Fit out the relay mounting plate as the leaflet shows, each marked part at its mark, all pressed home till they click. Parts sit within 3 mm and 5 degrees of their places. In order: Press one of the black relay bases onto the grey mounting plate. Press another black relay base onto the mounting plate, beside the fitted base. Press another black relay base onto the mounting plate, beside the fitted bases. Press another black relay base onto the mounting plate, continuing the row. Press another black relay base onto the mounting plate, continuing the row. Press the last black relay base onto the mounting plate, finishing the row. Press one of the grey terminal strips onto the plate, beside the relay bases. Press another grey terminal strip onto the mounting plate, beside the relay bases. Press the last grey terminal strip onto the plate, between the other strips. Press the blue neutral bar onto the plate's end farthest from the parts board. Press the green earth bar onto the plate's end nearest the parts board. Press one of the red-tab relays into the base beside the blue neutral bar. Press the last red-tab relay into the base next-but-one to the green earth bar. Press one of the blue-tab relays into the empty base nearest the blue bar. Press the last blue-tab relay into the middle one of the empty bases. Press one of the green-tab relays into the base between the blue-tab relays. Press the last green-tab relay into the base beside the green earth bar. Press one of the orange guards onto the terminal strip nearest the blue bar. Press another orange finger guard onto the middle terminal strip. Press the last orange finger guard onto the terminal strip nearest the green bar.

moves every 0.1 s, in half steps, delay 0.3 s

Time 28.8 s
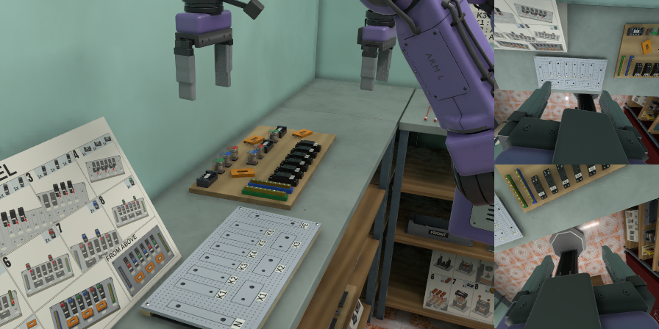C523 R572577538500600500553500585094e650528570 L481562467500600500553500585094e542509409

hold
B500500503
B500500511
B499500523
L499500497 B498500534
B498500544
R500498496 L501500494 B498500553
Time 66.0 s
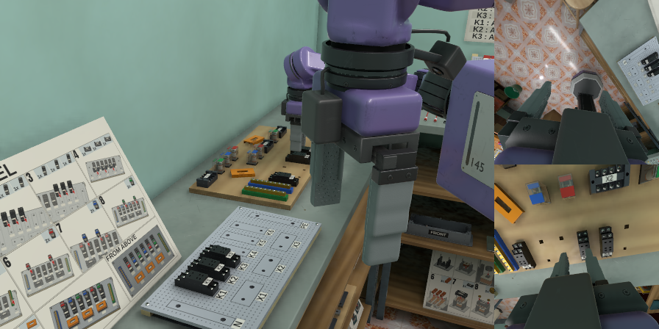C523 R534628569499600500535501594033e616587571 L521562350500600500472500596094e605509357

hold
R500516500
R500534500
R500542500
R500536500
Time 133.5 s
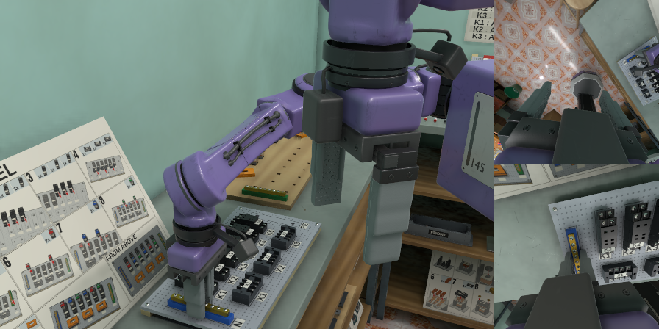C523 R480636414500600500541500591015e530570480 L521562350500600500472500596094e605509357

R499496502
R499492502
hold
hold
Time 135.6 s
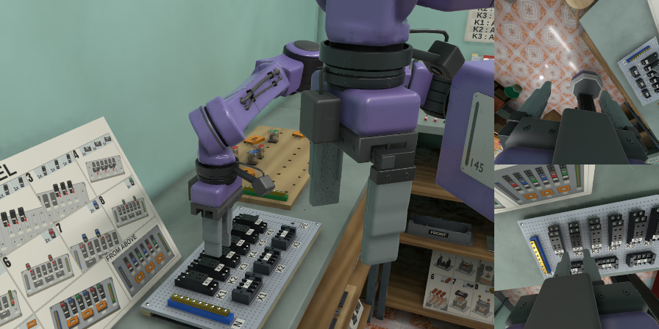C523 R487623440499600499539501592026e528560514 L521562350500600500472500596094e605509357

R537508629502498496500e561514607
R537508629e571522605
R537508631503496499500
R538508632
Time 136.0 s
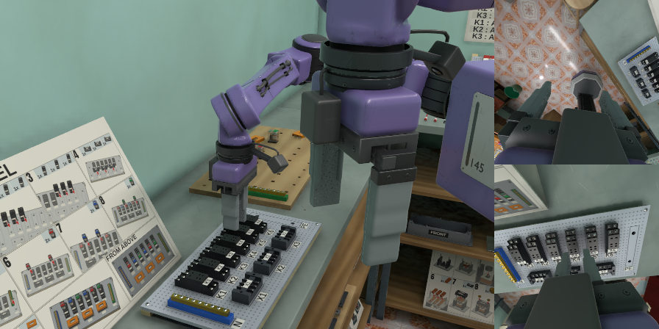C523 R494624464499600499538501592026e536561537 L521562350500600500472500596094e605509357

R538508632
R537508629501498498500
R537510627
R535516620502498496500
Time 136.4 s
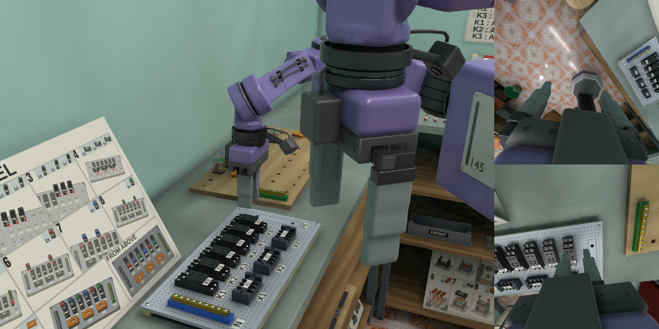C523 R501625488499600499537501593026e550564556 L521562350500600500472500596094e605509357

R527524594
R518528566
R508522535
hold
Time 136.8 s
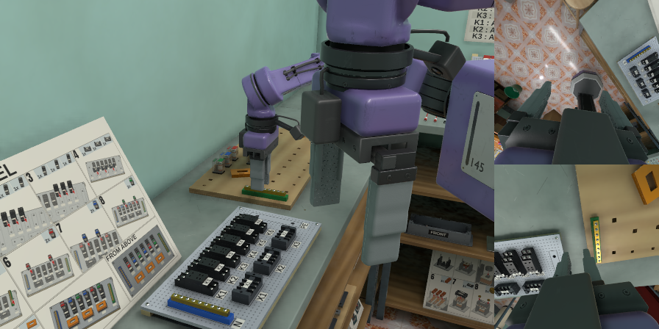C523 R507627511499600499536501593026e569569568 L521562350500600500472500596094e605509357

R501502503
hold
hold
hold
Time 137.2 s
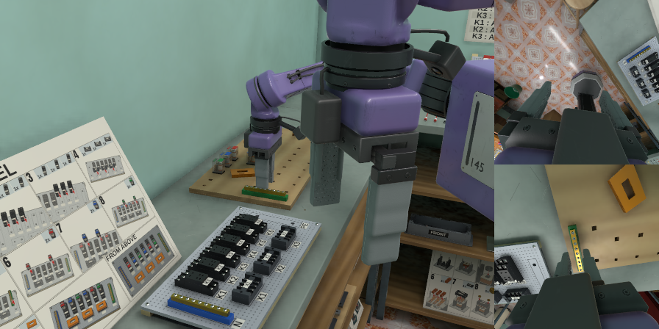C523 R509631519500600500535500593026e575571571 L521562350500600500472500596094e605509357

R500516500
R499532502
R501538503
R501532503
R500520500499498502500
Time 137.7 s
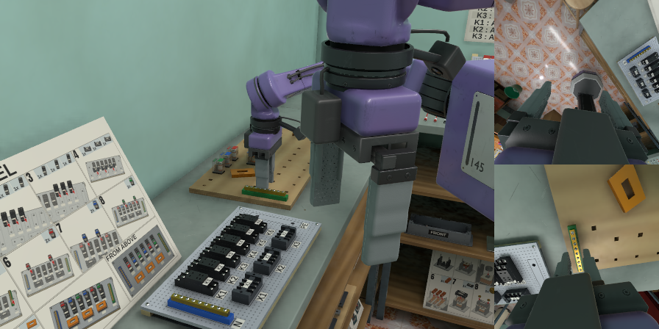C523 R510631519500600500535500593026e575571571 L521562350500600500472500596094e605509357

hold
hold
hold
R500500500500500500474
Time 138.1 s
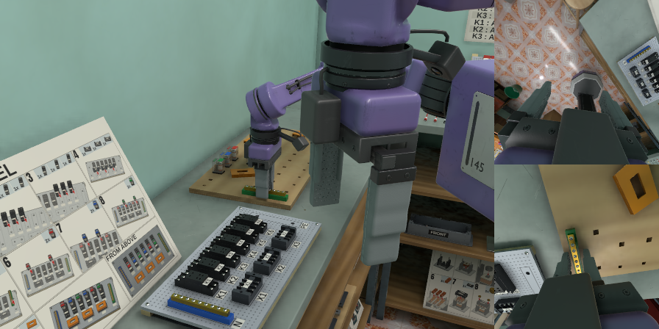C523 R510638519500600500535500594026e575572571 L521562350500600500472500596094e605509357

hold
hold
hold
hold
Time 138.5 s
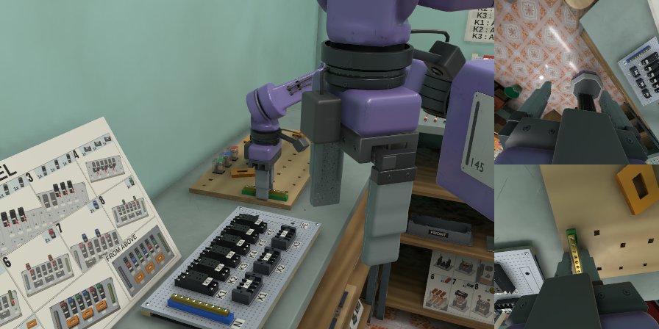C523 R509638519500600500535500594015e575572571 L521562350500600500472500596094e605509357

hold
R502484501
R502468496
R502444486
R505432465500502500500
R510440430500504500500
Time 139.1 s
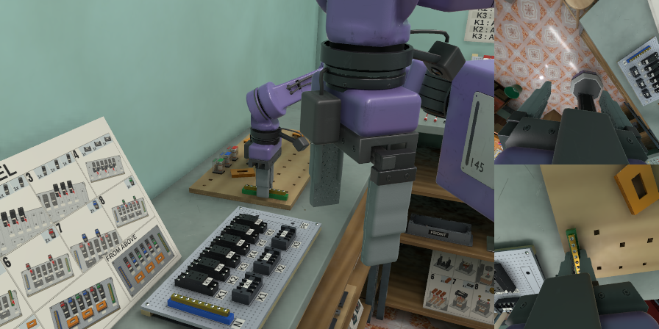C523 R510637519500600500535500594015e575572571 L521562350500600500472500596094e605509357

R514460398500506500500
R515480381501508498500
R515492381500508500500e421480457
R513504405500506500500
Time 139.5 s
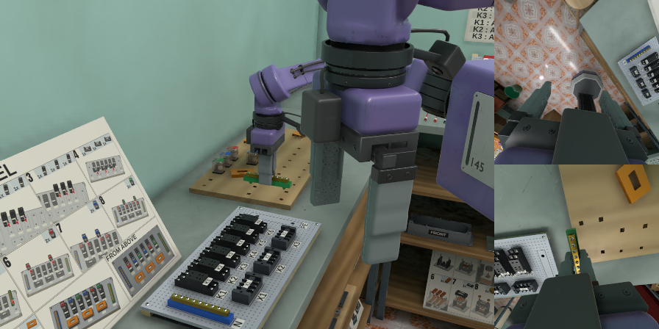C523 R511626511499600500536500593015e573570570 L521562350500600500472500596094e605509357

R511514433
R505514465
hold
hold
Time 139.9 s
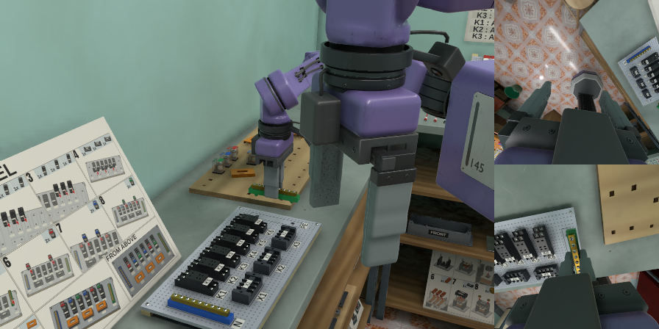C523 R513625491500600501540499592015e559566563 L521562350500600500472500596094e605509357

hold
hold
R501514498
R500528500
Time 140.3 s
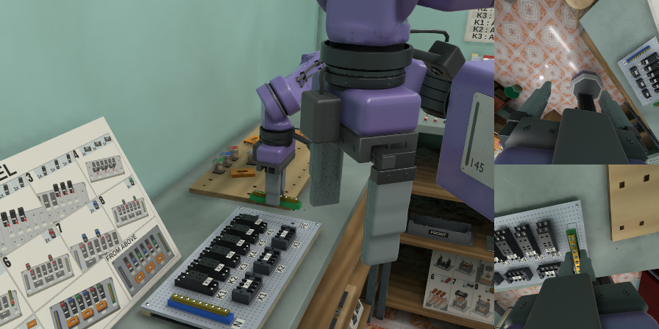C523 R514626489500600500540500591015e556566561 L521562350500600500472500596094e605509357

R500538500
R500534500
R500528500
R500524500
R500522500
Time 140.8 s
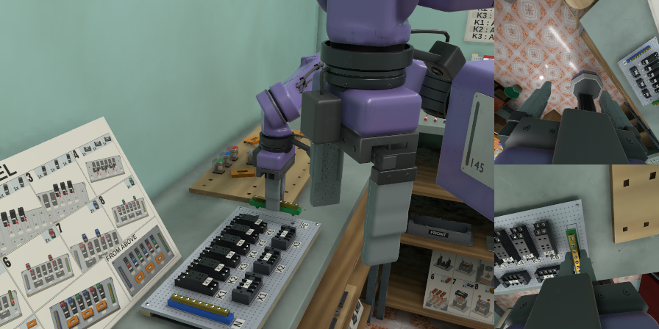C523 R514630488500600500540500591015e556567560 L521562350500600500472500596094e605509357

R500522500
R500520500
R500524500
R500526500
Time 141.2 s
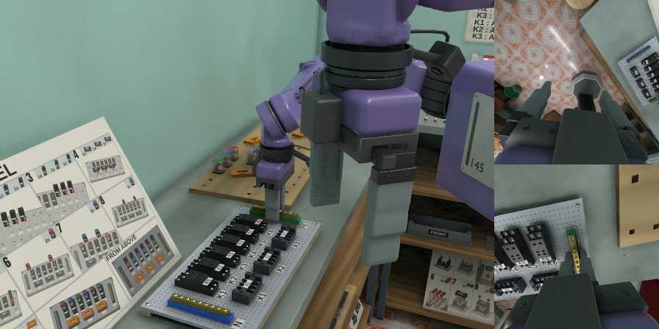C523 R514636488500600500540500591015e555568560 L521562350500600500472500596094e605509357

R500522500
R500508500
R500496500499500497500 L494502499
R500492500
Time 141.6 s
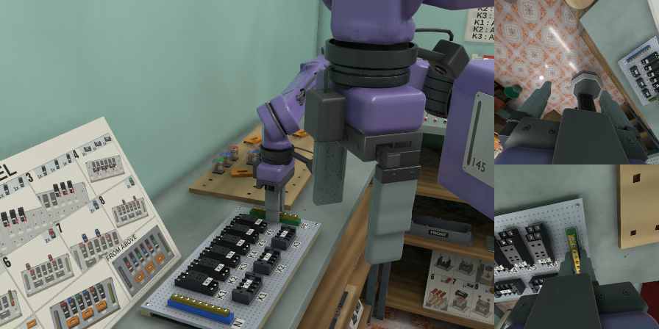C523 R514636489499600500541500591015e555568560 L522562350500600500472500596094e605509357

hold
L502498501
hold
hold
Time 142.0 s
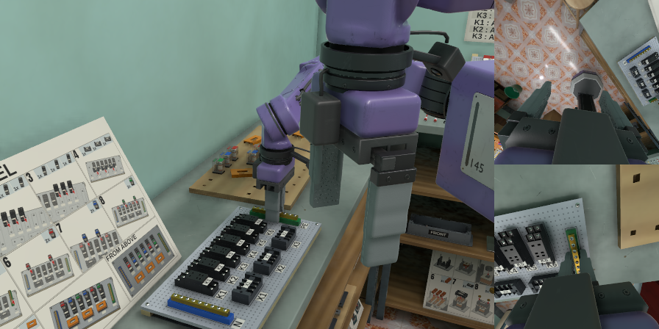C523 R514636489499600500541500591015e555568560 L521563350500600500472500596094e605509357

R500492500498500499511
hold
hold
hold
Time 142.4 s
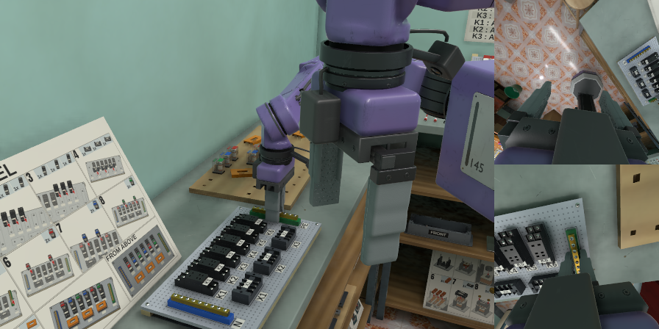C523 R514636489500600500541500591015e555568560 L521562350500600500472500596094e605509357

R500498500
R500480500
R500456504
R494436523
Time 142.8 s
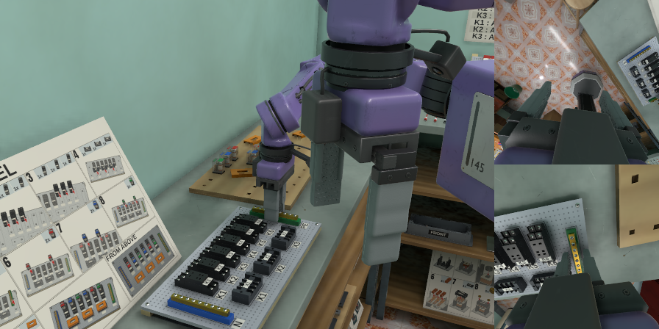C523 R514635489500600500541500591026e556568560 L521562350500600500472500596094e605509357

R488432550
R478450582500498500500
R471474606
R467492621501498498500
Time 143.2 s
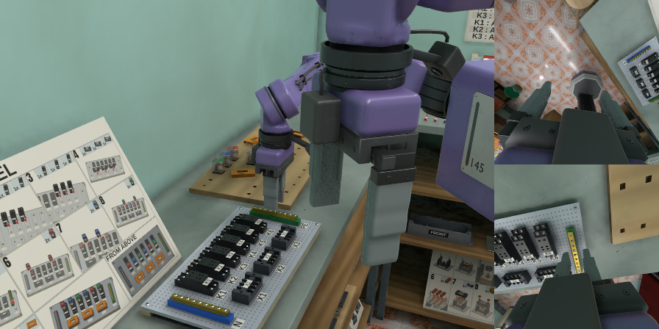C523 R513627491500600499541501591026e557566561 L521562350500600500472500596094e605509357

R467500624503498499506
R467502624503496499500
R467502624
R467502624
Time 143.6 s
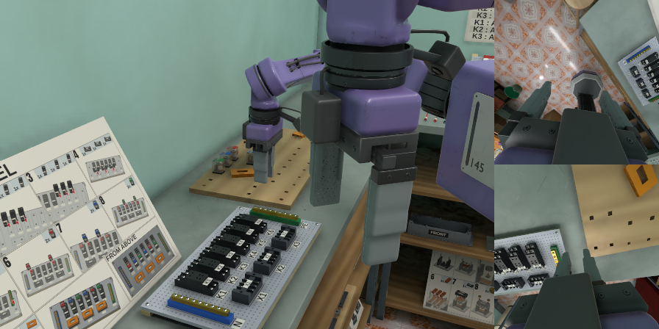C523 R508622510500600499540501592026e567568568 L521562350500600500472500596094e605509357

R467502626502498501500
R467502626
R467502626502498501500
R467502624502498501500
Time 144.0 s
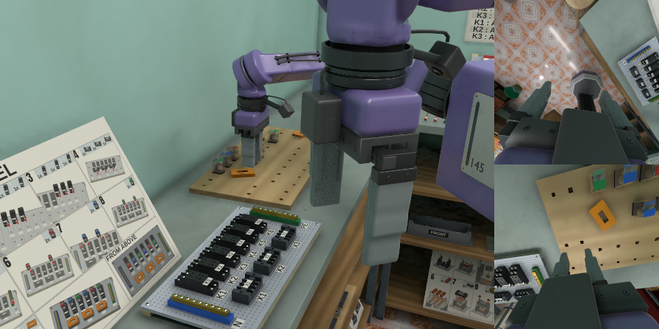C523 R502622532500600499538500593032e575571571 L521562350500600500472500596094e605509357

R467504624502496501500
R467506619
R469510611
R475516588
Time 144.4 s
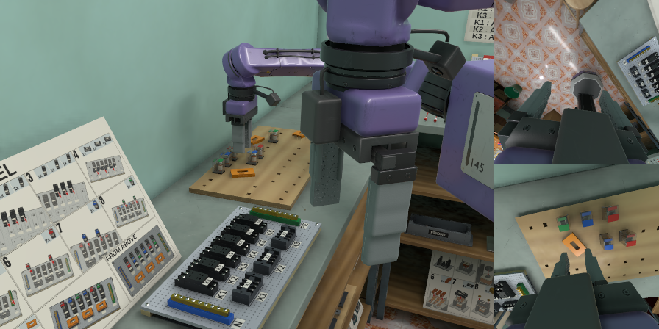C523 R495622555500600499537501593032e578572572 L521562350500600500472500596094e605509357

R483522561
R492518532
hold
hold
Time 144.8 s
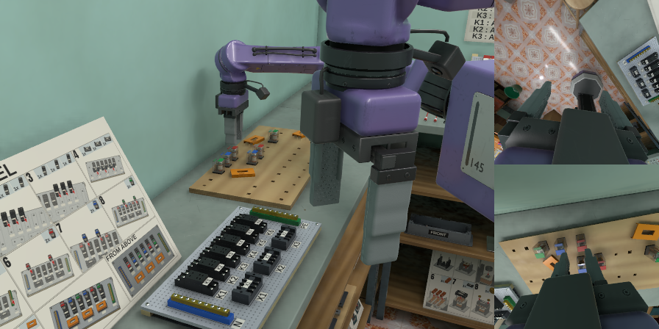C523 R490625574500600499536501593032e575571571 L521562350500600500472500596094e605509357

R500500500
hold
R500504500
R499520497500498500500
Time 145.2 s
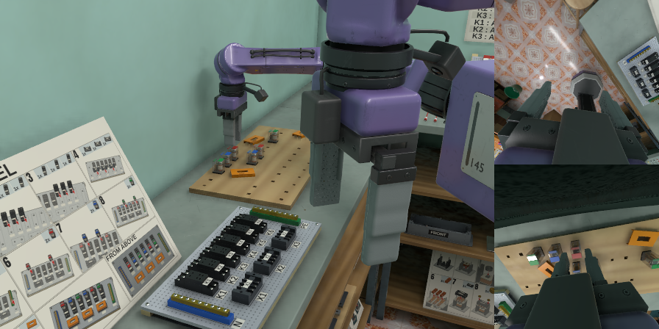C523 R490626576500600500536500593032e574571570 L521562350500600500472500596094e605509357

R499538497
R499546497
R498540499
R500526500
hold
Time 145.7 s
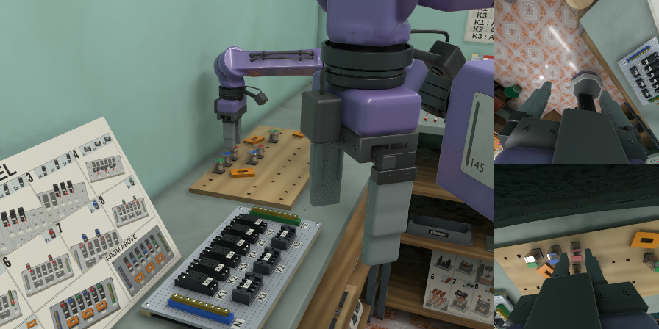C523 R490630576500600500535500594032e573571570 L521562350500600500472500596094e605509357

hold
hold
R500498500500500500468
hold
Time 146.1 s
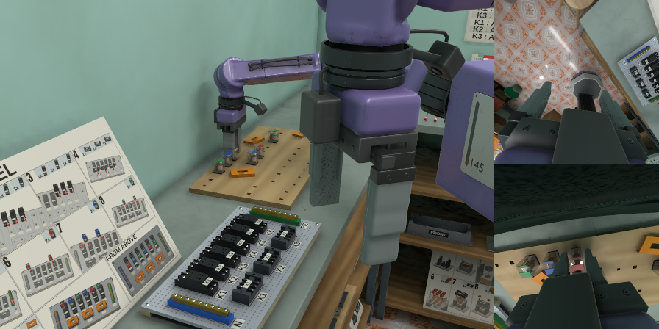C523 R489635576500600500535500594032e573571570 L521562350500600500472500596094e605509357

hold
hold
hold
hold
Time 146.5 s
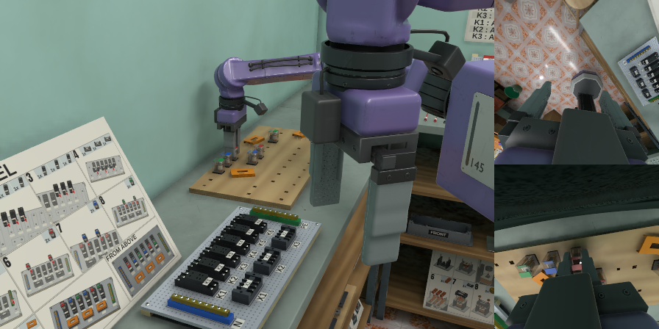C523 R490635576500600500535500594020e573571570 L521562350500600500472500596094e605509357

R500486500
R500468500
R500440500
R501420494
R498418462
R495432425
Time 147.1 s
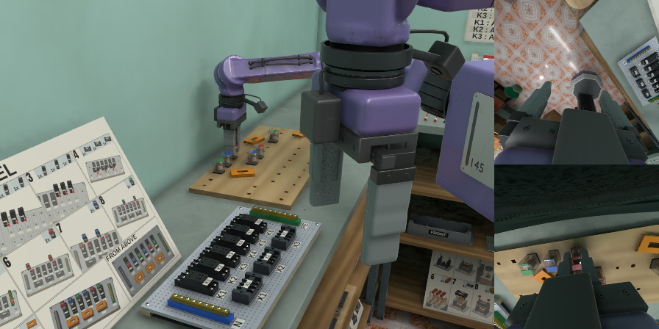C523 R489633576500600500535500594020e573571570 L521562350500600500472500596094e605509357

R492460393501502498500
R490482377
R489496370
R490500368498502499500
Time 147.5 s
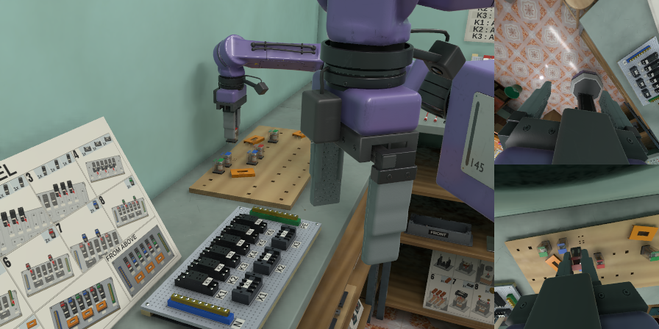C523 R489619570499600500535500594020e573570570 L521562350500600500472500596094e605509357

R489500370
R492502369
R492502369
R490500368500502500500
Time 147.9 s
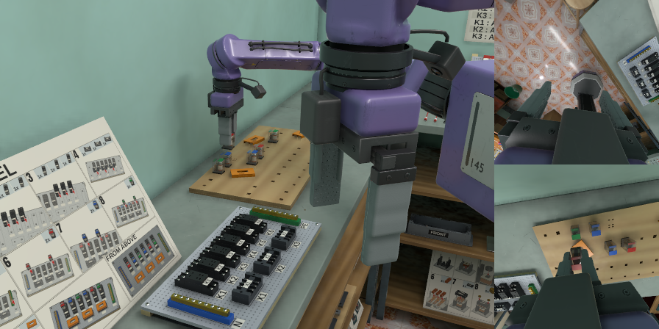C523 R487617547500600501536499593020e568568568 L521562350500600500472500596094e605509357

R489500370e440480457
R489500370
R492502369497502501500
R492500369
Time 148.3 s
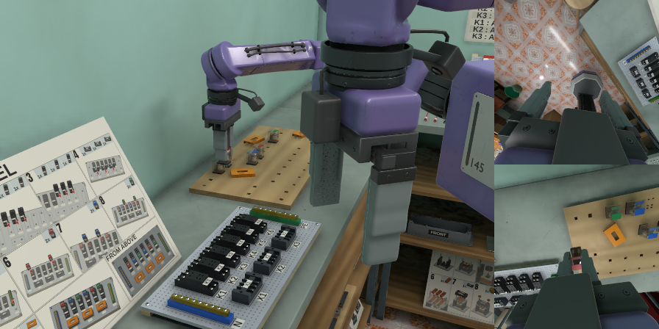C523 R486617524500600501537499593020e559563563 L521562350500600500472500596094e605509357

R492500369
R489500370e440482424
R489500370e443486419
R489500370499502502500e446488411
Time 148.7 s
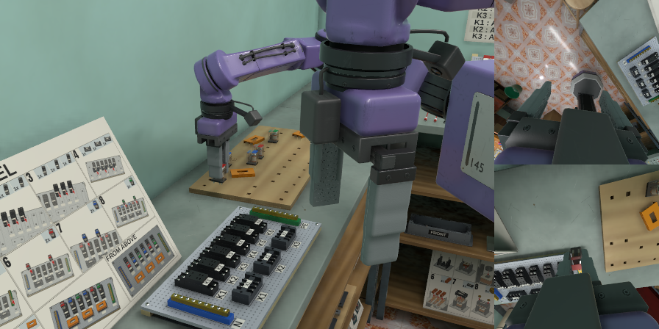C523 R484617500500600500538499592020e548559553 L521562350500600500472500596094e605509357

R489500370e451484405
R488500369499502502500e456488399
R488500369e461496394
R486500368497502501500e466504388
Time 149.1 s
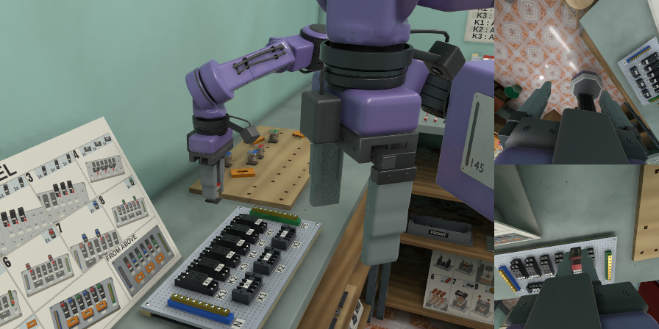C523 R482617476500600501538499592020e538556538 L521562350500600500472500596094e605509357

R485502370
R485504374497502501500
R487512393
R491520419
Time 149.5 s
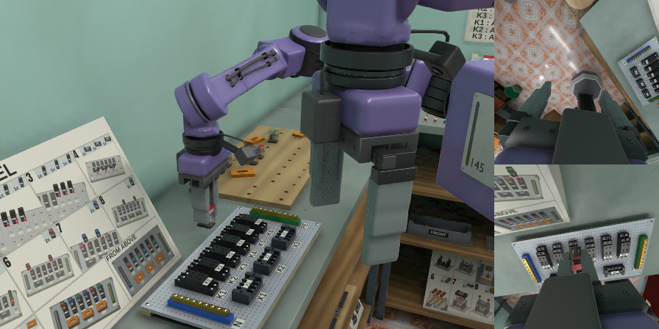C523 R480618452500600501540499592020e530554518 L521562350500600500472500596094e605509357

R494528455499500502500e497524454
R495528482
R496520498
hold
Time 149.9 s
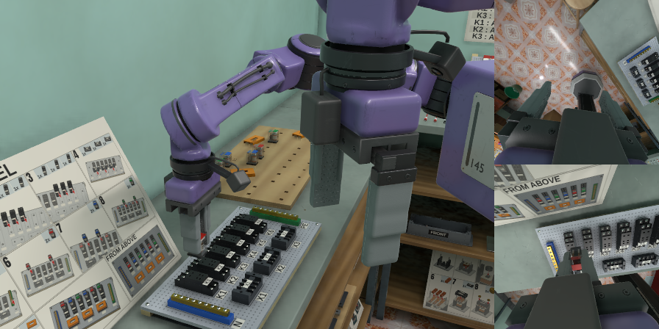C523 R478620432501600500540499591020e528556498 L521562350500600500472500596094e605509357

hold
hold
hold
hold
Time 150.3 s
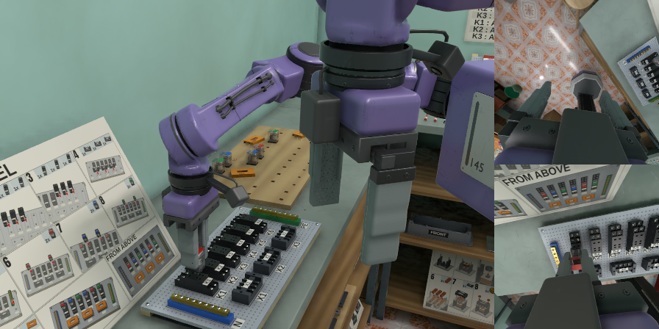C523 R477624430500600500540500591020e528559496 L521562350500600500472500596094e605509357

R502506501
R502510501
R502514501
R500514500
R500518500
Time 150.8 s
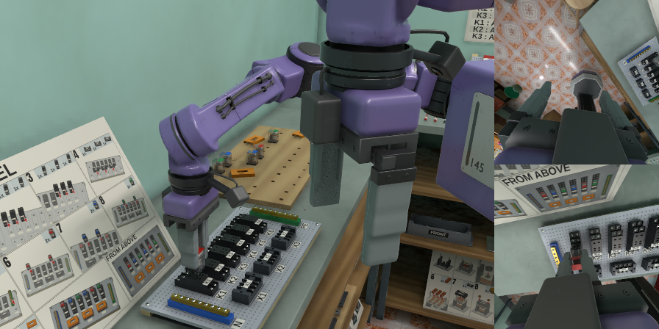C523 R477624430500600500540500591020e528559496 L521562350500600500472500596094e605509357

R500522500
R500528500
R500534500
hold
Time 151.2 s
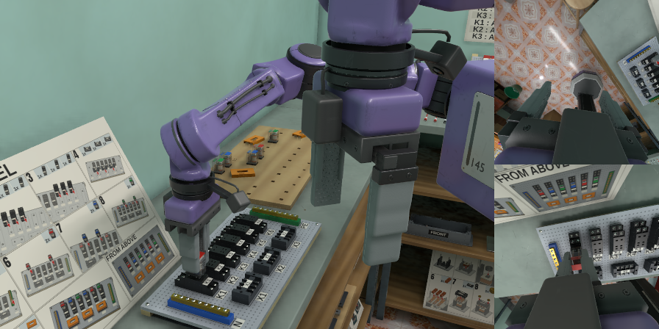C523 R478626429500600500540500591020e528560496 L521562350500600500472500596094e605509357

hold
R500512500
R500502500
R500498500
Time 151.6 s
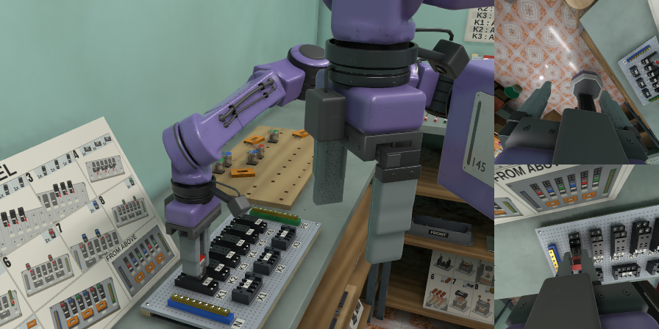C523 R478627429499600500541501591020e528560496 L522562350500600500472500596094e605509357

hold
hold
hold
hold
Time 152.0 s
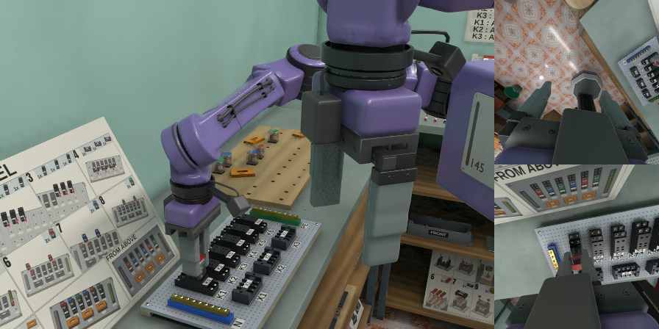C523 R478627429500600500541500591020e528560496 L521563350500600500472500596094e605509357

hold
hold
R502496501
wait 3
R502496501500500500511
hold
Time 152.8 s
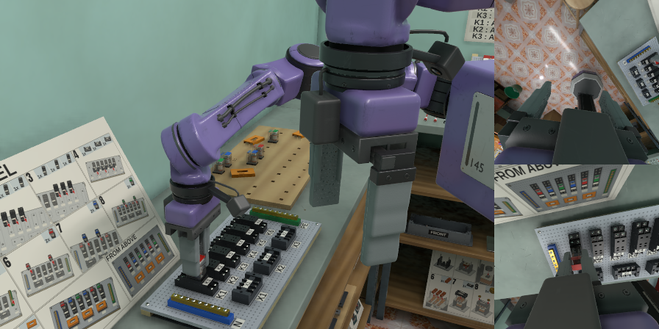C523 R478627429500600500541500591020e528560496 L521562350500600500472500596094e605509357

hold
hold
R500498500
R500478500e500494500
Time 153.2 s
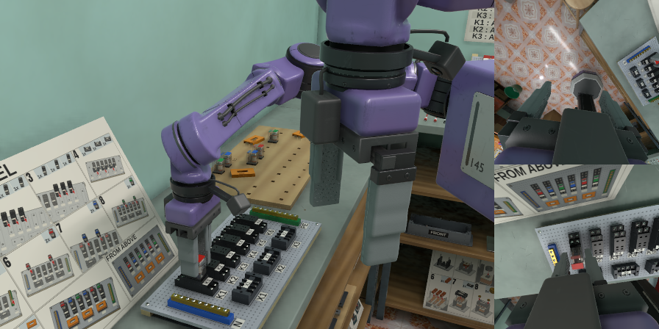C523 R478627429500600500541500591031e528559496 L521562350500600500472500596094e605509357

R500452504e502482505
R506432525e504470530
R512428552e506462558
R518448585e510468593
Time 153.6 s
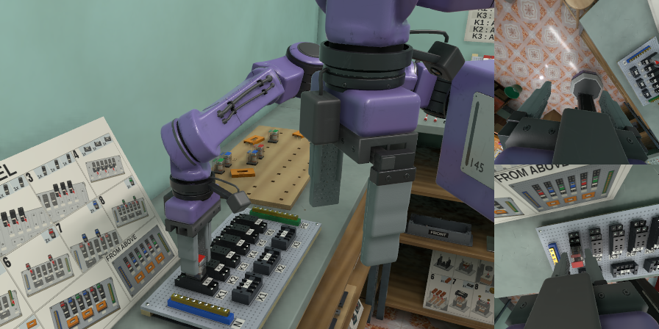C523 R478625430500600500541500591031e528559496 L521562350500600500472500596094e605509357

R523474614e516480615
R525496628501498498500e522494625
R528504632e531502624
R528508632e539506617
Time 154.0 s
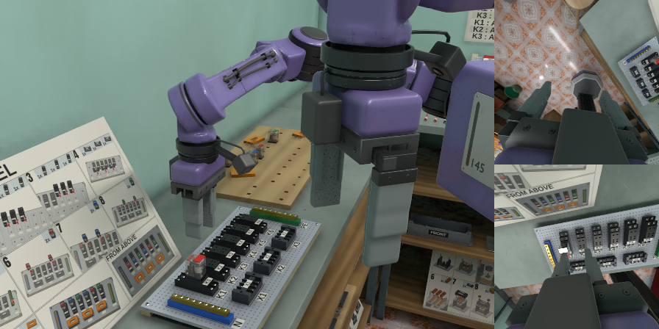C523 R480613440499600500540501591031e529553506 L521562350500600500472500596094e605509357

R528508632501498498500e547512614
R528506632e553514606
R528506632e561520603
R528508632e563526593
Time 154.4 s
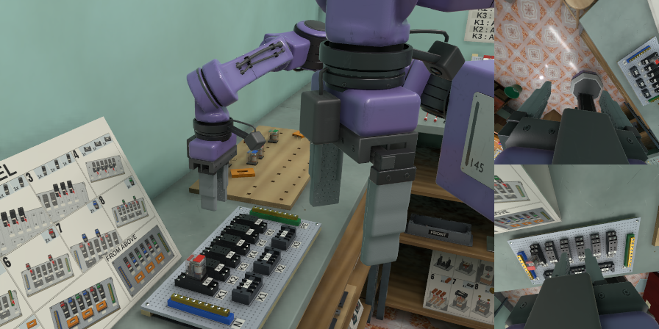C523 R485614464499600499540501592031e534553529 L521562350500600500472500596094e605509357

R528508632503498499500e568530586
R528508632e573532580
R528508632e577536573
R528508632501498498500
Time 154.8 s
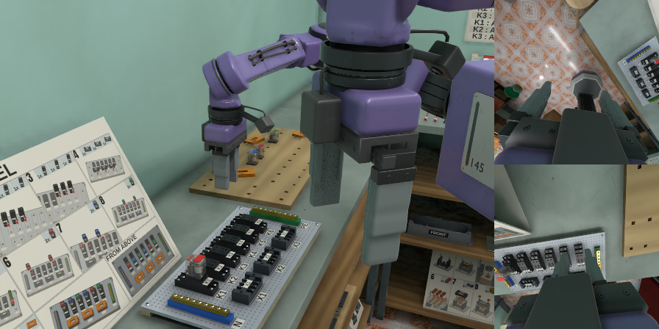C523 R489615488499600499539501592031e545556548 L521562350500600500472500596094e605509357

R528506632
R528506632501498498500
R528508632
R526508631
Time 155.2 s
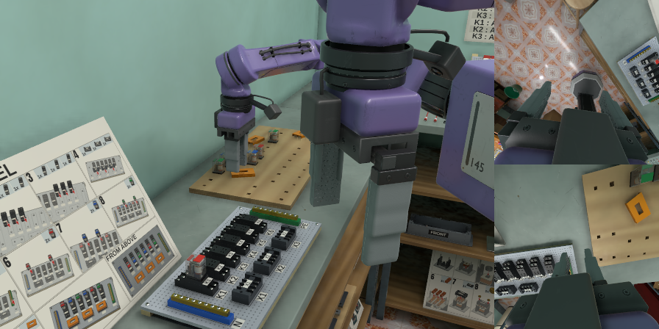C523 R494616511499600499538501593031e559563562 L521562350500600500472500596094e605509357

R526508631503498499500
R528506632
R527506633
R528508632501498498500
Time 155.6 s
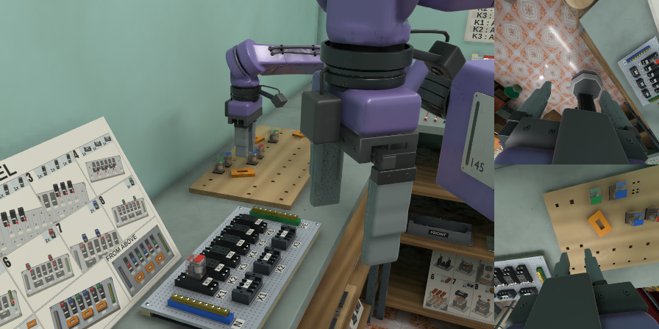C523 R499617535499600499537501593031e573570570 L521562350500600500472500596094e605509357

R526508631
R526516626
R524528616503498499500
R518540585
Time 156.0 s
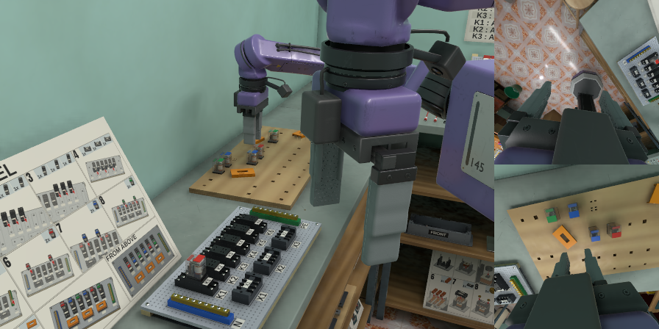C523 R503618559500600499536501593031e584576573 L521562350500600500472500596094e605509357

R512544552
R505532522
hold
hold
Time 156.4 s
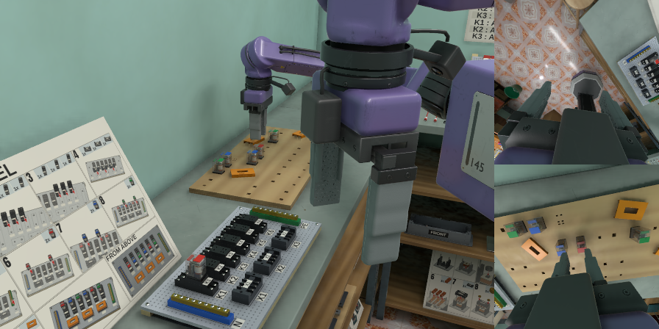C523 R507623578500600499535500594031e590580574 L521562350500600500472500596094e605509357

hold
hold
R499520502
R499540502
R499548502
